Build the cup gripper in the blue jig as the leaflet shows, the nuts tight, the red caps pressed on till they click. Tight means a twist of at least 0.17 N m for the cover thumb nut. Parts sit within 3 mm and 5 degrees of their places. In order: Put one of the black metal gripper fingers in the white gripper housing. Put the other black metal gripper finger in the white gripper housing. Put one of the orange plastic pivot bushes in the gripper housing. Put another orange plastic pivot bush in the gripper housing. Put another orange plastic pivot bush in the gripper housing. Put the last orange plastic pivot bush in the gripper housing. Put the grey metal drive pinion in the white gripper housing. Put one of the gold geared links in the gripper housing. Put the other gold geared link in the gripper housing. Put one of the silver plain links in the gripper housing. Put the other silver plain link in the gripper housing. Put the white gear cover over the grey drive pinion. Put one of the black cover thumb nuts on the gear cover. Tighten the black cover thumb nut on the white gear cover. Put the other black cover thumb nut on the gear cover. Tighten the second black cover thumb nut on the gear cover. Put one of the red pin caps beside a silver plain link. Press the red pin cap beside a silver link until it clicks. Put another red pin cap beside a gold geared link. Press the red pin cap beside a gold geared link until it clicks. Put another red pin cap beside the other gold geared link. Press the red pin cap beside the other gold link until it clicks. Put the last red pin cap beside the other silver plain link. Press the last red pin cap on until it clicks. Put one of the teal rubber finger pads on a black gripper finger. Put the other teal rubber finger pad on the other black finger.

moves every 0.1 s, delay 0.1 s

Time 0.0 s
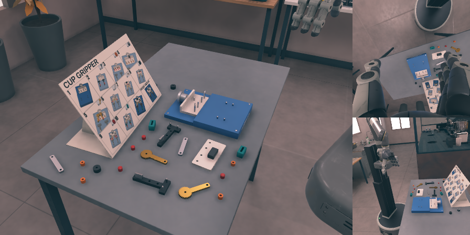C538 R606575465500600500428500431152t500408676i530590678m500590678r470590678e618474372

hold
Ri500503499r500503499
Ri500513494r500513494
Ri500520490r500520490
Ri500527483r500527483
Ri500521485r500521485
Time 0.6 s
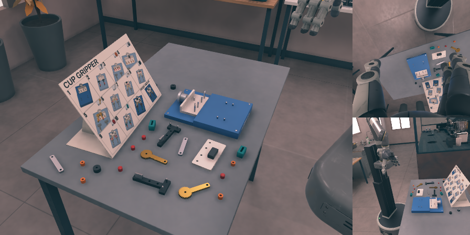C538 R606575465500600500428500431152t500408676i530606671m500590678r470606671e618474372

Ri500514489r500514489
Ri500507494r500507494
hold
hold
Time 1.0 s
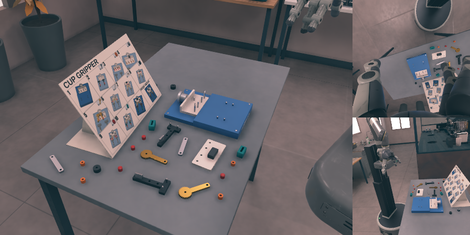C538 R606575465500600500428500431152t500407676i530624657m500590678r470624657e618474372

hold
R500499500e499503499
Re498506497
Re498509496
Re497512496
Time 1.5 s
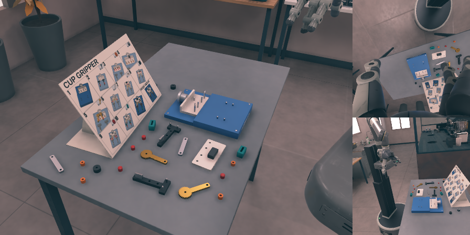C538 R606575465500600500428500431152t500407676i530624657m500590678r470624657e617476372

Re497514496
Re497516495
R500499500e496518495
Re497519496
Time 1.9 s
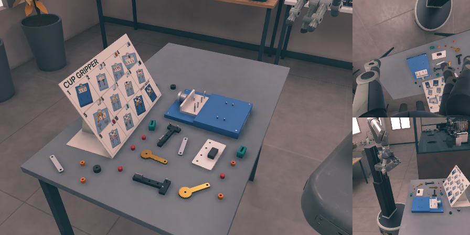C538 R605575465500600500428500431152t500407676i530624657m500590678r470624657e616481370

Re497519497
Re497519497
Re498519497
Re499519498
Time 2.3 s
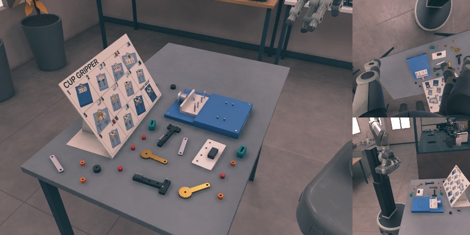C538 R605575465500600500428500431152t500407676i530625657m500590678r470625657e614492367

Re499518499
R500501500e499515499
R500501500e499512500
Re500509500
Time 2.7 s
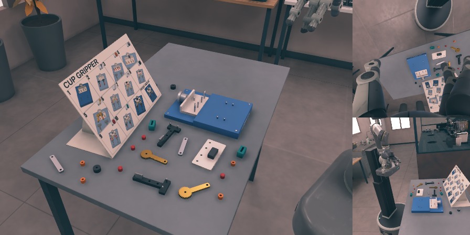C538 R605575465500600500428500431152t500407676i530625657m500590678r470625657e614497367

hold
R500501500
hold
hold
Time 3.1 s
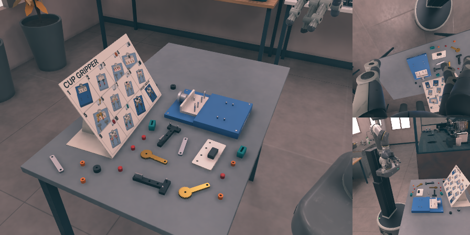C538 R605575465500600500428500431152t500407676i530625657m500590678r470625657e614500367

hold
R498497497t500506500m500494500
R494495493t500512500m500488500
R486496485500498500500t500511500m500489500
R479498478500495500500t500510499m500490499
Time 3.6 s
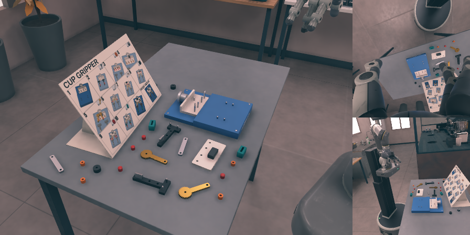C538 R604574464500600500428500431146t500414677i530625657m500583679r470624657e612499365

R472501470500492500500t500508499m500490499
R467504464500489500500t500507500m500489500
R466505464500487500500t500506500m500488500
R467505466499486500500t500507500m500488500
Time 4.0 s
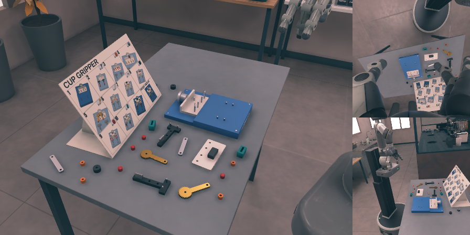C538 R593575451500600501437501423121t500425676i530625657m500569678r470624657e601498352

R472506470499487500500t500507500m500488500
R479505477499490501500t500508499m500488500e497504480
R483504481499492501500t500508500m500488500e508503486
R485504483499492500500t500509499m500488494e510501489
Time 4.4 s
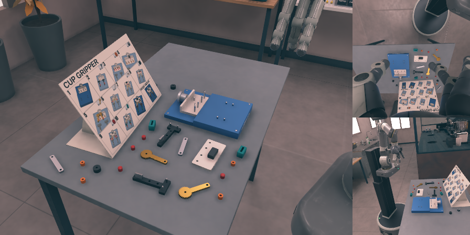C538 R581577438500600501452501412099t500432676i530625657m500555678r470625657e594499340

R485503484499493500500t500509500m500488489e509500490
R480504480499492500500t500510500m500487484e509500488
R475506474500489500500t500510500m500489488e510501484
R471507469500487500500t500510499m500490493e511502482
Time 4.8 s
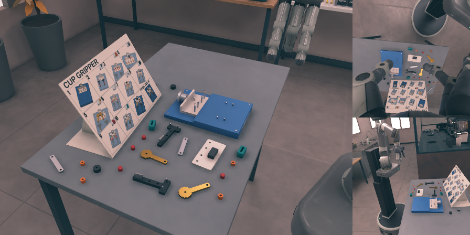C538 R573579429500600500463500407072t500442676i530625657m500537667r470625657e598499334

R473506471499489501500t500512492m500493498
R478506477499491501500t500512487m500495499
R481506481499493500500t500512484
R481505480500493500500t500511489e511501496
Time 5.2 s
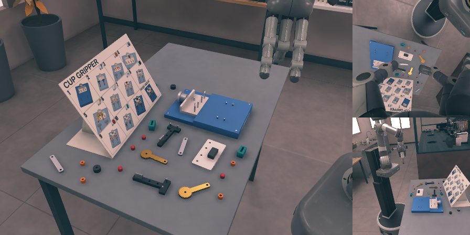C538 R562582417500600500480500402047t500457669i530625657m500527660r470625657e602500327

R479506478500494501500t500509494e519500499
R481507478500496501500t500507498e518499502
R487508485499498500500t500496504m500497499e511499503
R492507492499499500500t500500502i500495504m500489496r500495504e505500503
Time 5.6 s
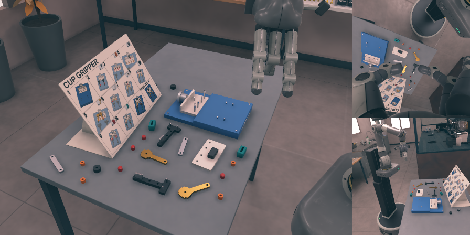C538 R554584407500600501488501401034t500469657i530625657m500526660r470625657e608500326

Rt500503500i500501500m500500501r500501500
Ri500501499m500503501r500501499
R500500500
hold
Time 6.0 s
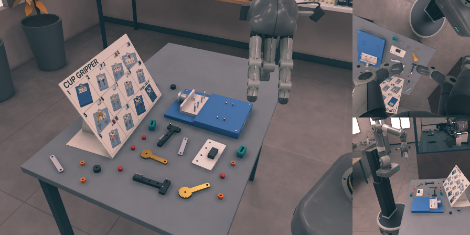C538 R552586405500600500489500401030t500470659i530624657m500523659r470624657e609500327

hold
hold
B500500498
B500500491
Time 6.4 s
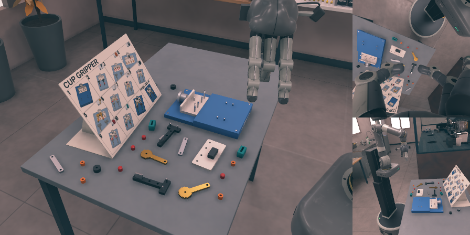C538 R551586405500600500489500401031t500471658i530624657m500526660r470624657e609500327

B500500481
B500500472
R501500501 B500500464
B500500456
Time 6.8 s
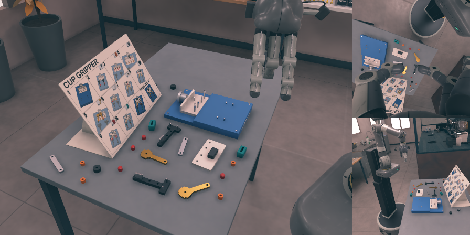C538 R556586409500600500483500402031t500471658i530624657m500526660r470624657e609500327

B500500449
B500500442
R501500500 B500500436
B500500431
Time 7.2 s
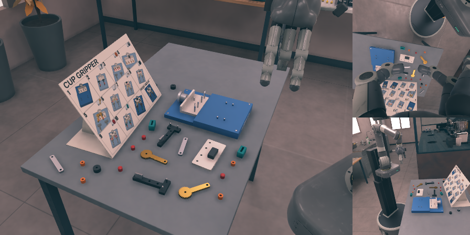C538 R569586418500600500467500406031t500471658i530624657m500526660r470624657e608500329

B500500427
B500500424
B500500421
B500500419
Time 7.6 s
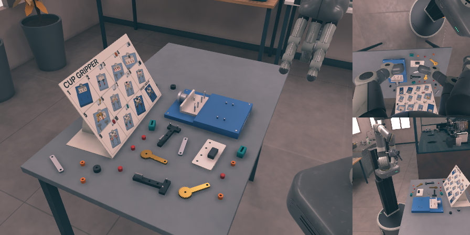C538 R589586427500600500446500416031t500471658i530624657m500526660r470624657e606500331

B500500419
B500500420
B500500422
B500500425
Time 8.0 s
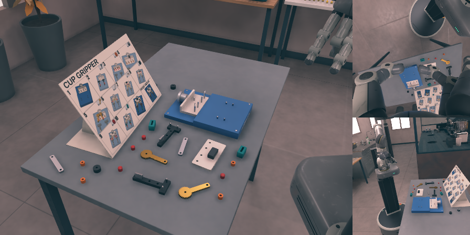C538 R615586431500600500425500434031t500471658i530624657m500526660r470624657e605500334

B500500429
B500500434
B500500439
B500500446
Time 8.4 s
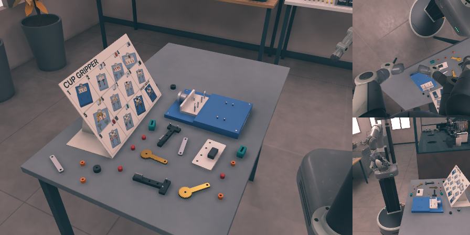C538 R632586430500600500414500449031t500471658i530624657m500526660r470624657e605500336

B500500453
B500500461
B500500469
R499500500 B500500478
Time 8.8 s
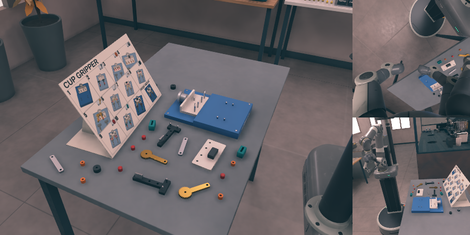C538 R645586427500600500408500461031t500471658i530624657m500526660r470624657e605500338

B500500487
B500500495
hold
hold
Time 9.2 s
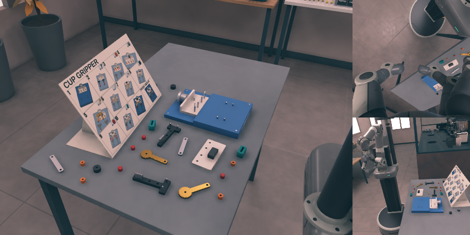C538 R648586426500600500407500464031t500471658i530624657m500526660r470624657e605500338

B501500501
B506500505
B514500512
B524500521
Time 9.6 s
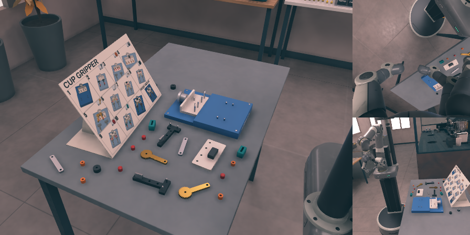C538 R647586427500600500407500463031t500471658i530624657m500526660r470624657e605500339

B533501528
B542501536
B549502541
B555502547
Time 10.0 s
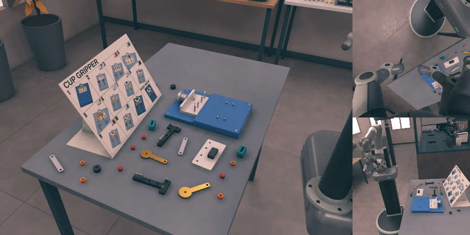C538 R643586445500600500411500455031t500471658i530624657m500526660r470624657e609500352

R499500501 B560503551
B564503554
B567503555
B568504556
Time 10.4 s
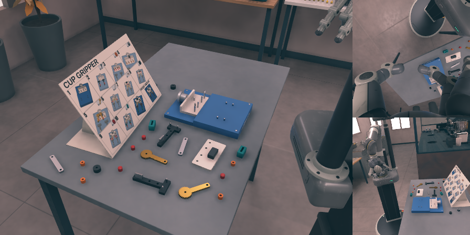C538 R632586474500600500419500441031t500471658i530624657m500526660r470624657e613500376

B567504557
B565503554
B562503551
B558503549
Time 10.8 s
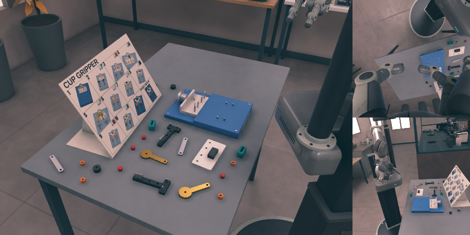C538 R613586507500600500432500427031t500471658i530624657m500526660r470624657e613500409

B553503544
B545502537
B537502529
B528501523
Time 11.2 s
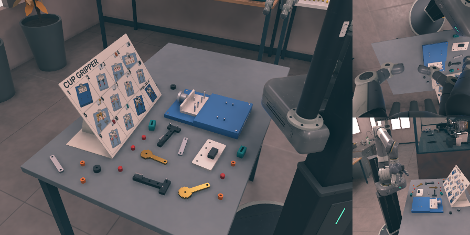C538 R599586524500600500441500419031t500471658i530624657m500526660r470624657e610500425

B519501515
R501500499 B510501508
B502501505
B497501511
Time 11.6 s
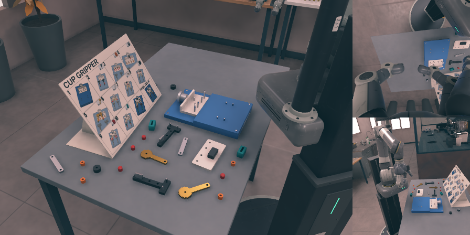C538 R594586530500600500444500417031t500471658i530624657m500526660r470624657e608500433

B494500523
B491500535
B488500544
R500499499 B486500553
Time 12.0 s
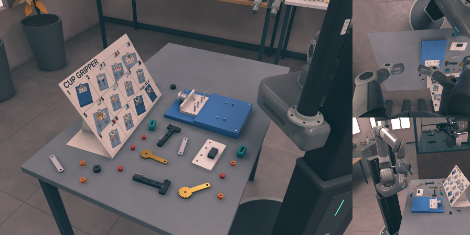C538 R588586525500600500450500413031t500471658i530624657m500526660r470624657e609500430

B484500561
B482499568
R500500499 B481499574
R500500499 B480499577
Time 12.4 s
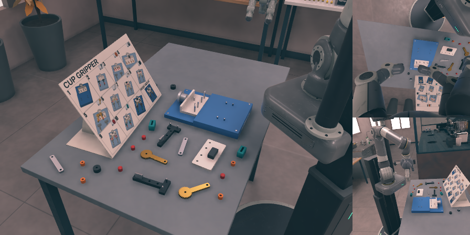C538 R575586510500600500467500406031t500471658i530624657m500526660r470624657e613500422

B479499580
R500500500 B478499582
B478499582
B479499581
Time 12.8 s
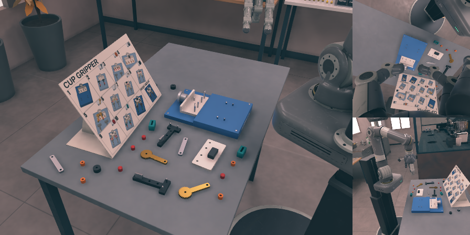C538 R562586487500600500493500400031t500471658i530624657m500526660r470624657e623500411

B480499577
B481499572
B483499566
B485499557
